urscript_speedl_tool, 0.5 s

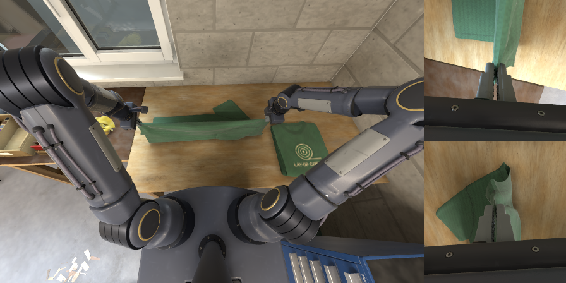R 279 622 475, -1 96 29, 3 29 -96, 4. L -360 622 445, -1 96 30, 4 30 -95, 4. Base. Head -2 61. Camera 1584, 0 88 48, 100 0 0

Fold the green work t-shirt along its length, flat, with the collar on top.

speedl(in_tool([0.001, 0.089, 0.048, 0.06, 0.00, 0.00]), a=5) # right
rq_move(244) # right
speedl(in_tool([-0.001, 0.091, 0.047, 0.06, 0.00, 0.00]), a=5) # left
rq_move(255) # left
set_base([0.000, 0.000, 0.000])
set_head([0.00, 0.00])
